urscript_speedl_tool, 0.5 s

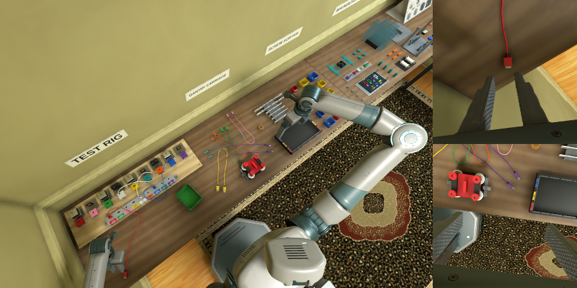R 358 949 498, 0 100 0, 81 0 59, 128. L -488 1250 -138, -1 91 -42, 100 4 6, 31. Base. Camera 1353, 0 92 40, 100 0 0

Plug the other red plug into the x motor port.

speedl(in_tool([0.000, 0.000, 0.000, 0.00, 0.00, 0.00]), a=5) # right
rq_move(0) # right
speedl(in_tool([0.019, 0.004, 0.064, -0.01, -0.04, 0.05]), a=5) # left
rq_move(194) # left
set_base([0.000, 0.000, 0.000])
